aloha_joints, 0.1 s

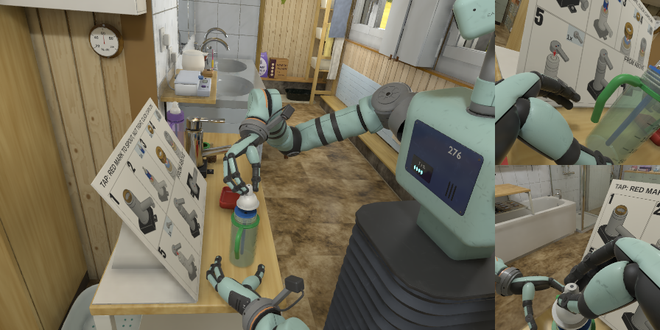R joints 54 33 -22 111 89 -86 81, 499 -10 191, -20 68 -70, 95 32 4, 11, tips 13 27 105, 18 49 105, 4 52 105. L joints 33 33 -23 90 116 -52 32, 519 57 52, -28 -93 -25, -96 29 1, 72, tips 13 3 104, 18 -82 106, 3 -82 105. Torso joints 229. Base. Camera 609 488 521, -18 -86 -48, -98 16 7
[0.576, 0.572, -0.401, 1.575, 2.023, -0.908, 0.560, 0.90, 0.013, 0.003, 0.104, 0.018, -0.082, 0.106, 0.003, -0.082, 0.105, 0.944, 0.581, -0.376, 1.942, 1.554, -1.496, 1.410, 0.13, 0.013, 0.027, 0.105, 0.018, 0.049, 0.105, 0.004, 0.052, 0.105, 0.229, 0.000, 0.000, 0.000]

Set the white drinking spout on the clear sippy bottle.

[0.576, 0.572, -0.401, 1.575, 2.024, -0.909, 0.560, 0.90, 0.013, 0.003, 0.104, 0.018, -0.082, 0.105, 0.003, -0.082, 0.105, 0.943, 0.580, -0.379, 1.944, 1.547, -1.496, 1.408, 0.00, 0.014, 0.032, 0.103, 0.018, 0.046, 0.104, 0.004, 0.051, 0.105, 0.229, 0.000, 0.000, 0.000]
